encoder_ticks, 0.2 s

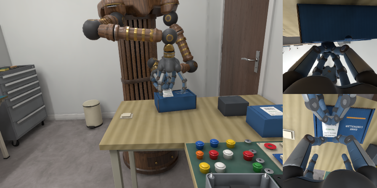R joints 39 82 -100 99 88 -84 30, 649 -146 146, -14 4 -99, 86 49 -10, 90, tips 0 -25 179, 25 0 179, 0 85 179, -84 0 179. L joints 39 27 -112 120 -34 -83 18, 568 -118 119, 88 -16 -44, -15 80 -59, 0, tips 0 9 178, 9 -1 179, -1 -10 177, -10 0 178. Torso joints 388. Base. Camera 1510 -674 440, -88 36 -31, 40 91 -8
2495,2983,911,3170,3053,1098,2392,90,0,-25,179,25,0,179,0,85,179,-84,0,179,2495,2351,773,3409,1658,1106,2251,0,0,9,178,9,-1,179,-1,-10,177,-10,0,178,388,0,0,2048

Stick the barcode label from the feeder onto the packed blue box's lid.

2492,2969,900,3153,3069,1103,2374,90,0,-25,178,25,0,179,0,84,179,-84,0,179,2500,2353,764,3403,1655,1112,2260,0,0,-9,166,-19,0,159,0,13,161,17,0,159,388,0,0,2048
